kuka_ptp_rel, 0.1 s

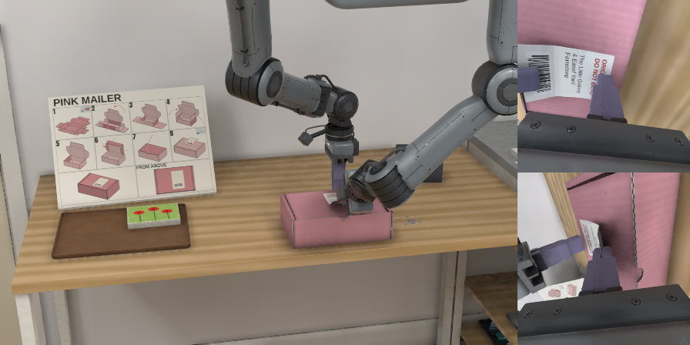R joints -4 5 -84 60 67 -23 -52, 278 -18 837, 82 -3 -57, -57 1 -82, 0. L joints 15 -1 -45 62 -30 -71 -19, 371 -19 838, 0 0 -100, 100 -3 0, 0. Torso joints 662. Base. Camera -1344 467 1585, 92 -15 -37, -18 -98 -2

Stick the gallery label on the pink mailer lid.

R: PTP_REL {A1 -0.01, A2 0.07, A3 -0.01, A4 0.07, A5 0.01, A6 -0.01, A7 -0.02}
R: GRIP(0.2)
L: PTP_REL {A1 0.34, A2 -0.21, A3 -0.50, A4 -1.14, A5 0.54, A6 0.84, A7 -0.17}
L: GRIP(0.1)
